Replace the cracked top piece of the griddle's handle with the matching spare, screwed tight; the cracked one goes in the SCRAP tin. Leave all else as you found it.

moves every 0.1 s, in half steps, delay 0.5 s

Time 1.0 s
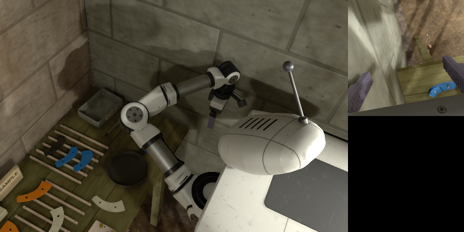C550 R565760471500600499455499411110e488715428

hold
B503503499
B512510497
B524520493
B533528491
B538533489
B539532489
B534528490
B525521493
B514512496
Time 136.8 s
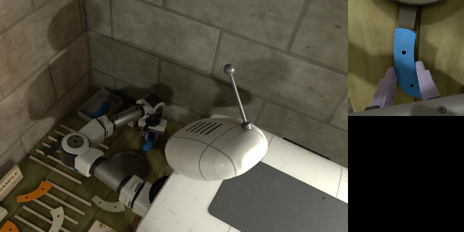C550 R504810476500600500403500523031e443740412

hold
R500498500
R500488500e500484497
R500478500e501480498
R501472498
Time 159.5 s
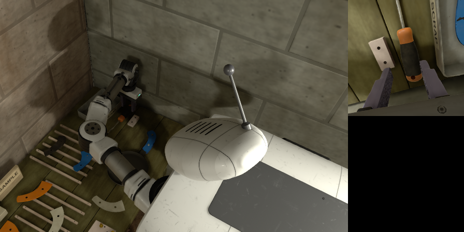C550 R476802515501600499415501553043e455741428

R499514502
R497526503
R499536502
R499538502
R499532502
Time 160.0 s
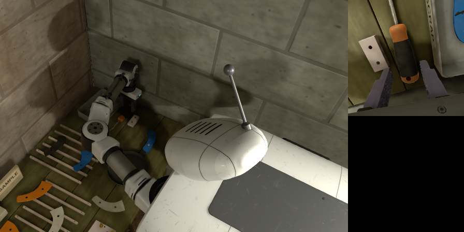C550 R477805517500600500416500554043e456743429

R500520500500500500497e500504503
R500508500
hold
hold
R500500500500500500497
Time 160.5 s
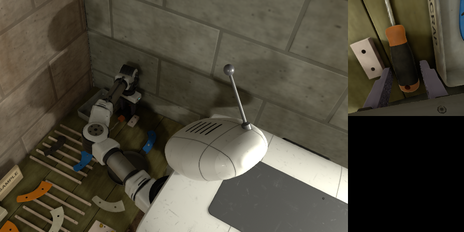C550 R476812517500600500416500554043e456747430

hold
R500500500500500500497
hold
R500500500500500500497
hold
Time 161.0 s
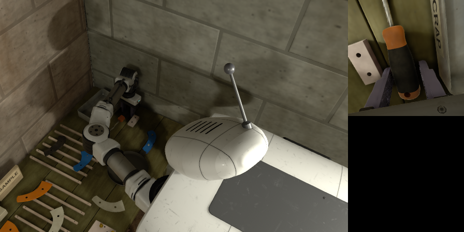C550 R476814517500600500416500554040e456748430

R500496500
R500480500
R500462500500498500500
R497448500504492498500
R496442502509482495500e484474482
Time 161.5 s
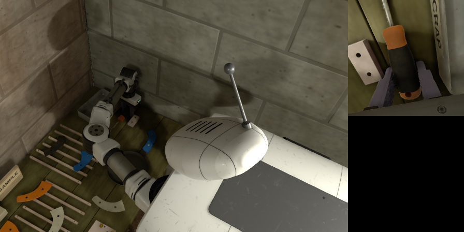C550 R476814517500600500416500554033e456748430

R492448504519466490500e469474465
R488456506527452489500
R482462506533444491500
R481462508536442493500
R478464508539440496500
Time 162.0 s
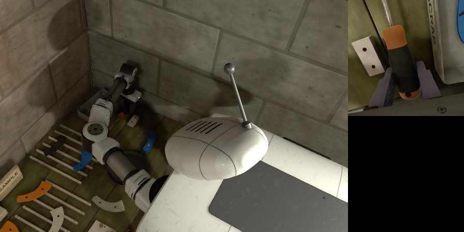C550 R476807517501600501414500552033e456745429

R477462507538440500500e472476452
R473462504537440505500
R473460504536440509500
R472460503537440512500
R470458502536440516500
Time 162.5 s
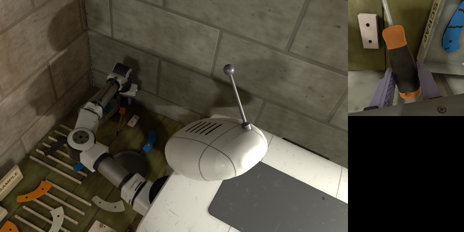C550 R472795519502596528401499511033e445741417

R468458498532438521500e521468525
R471458497529438524500e531470541
R474462494525442526500e538478549
R478472492521448525500e539488550
R486490491513462519500e533498542
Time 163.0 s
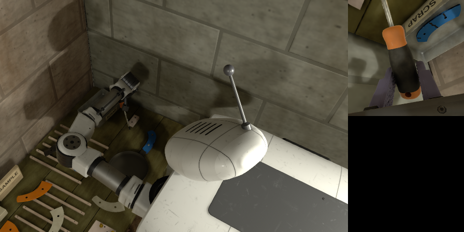C550 R465785520474581553410499456033e441734408

R496508492508476512500
R504522493503488505500
R507524495500496503500
R509516495
R509506495498500499500
